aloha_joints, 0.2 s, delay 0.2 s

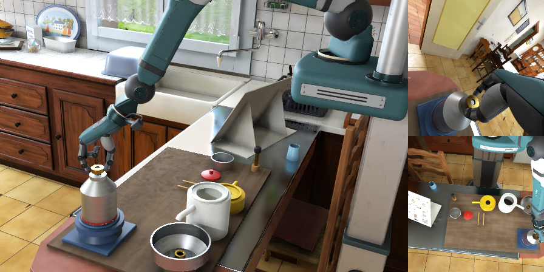R joints -33 65 88 -10 0, 580 354 224, 0 0 -100, 84 54 0, 21, tips 13 21 124, 15 68 125, 6 45 70. Torso joints 980. Camera -49 1162 750, 35 -85 -39, -91 -40 6
[-0.573, 1.136, 1.541, -0.179, 0.001, 0.22, 0.013, 0.021, 0.124, 0.015, 0.068, 0.125, 0.006, 0.045, 0.070, 0.980]

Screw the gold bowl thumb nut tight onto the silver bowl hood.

[-0.573, 1.135, 1.540, -0.177, 0.002, 0.15, -0.004, 0.027, 0.124, 0.033, 0.065, 0.125, 0.006, 0.045, 0.070, 0.980]
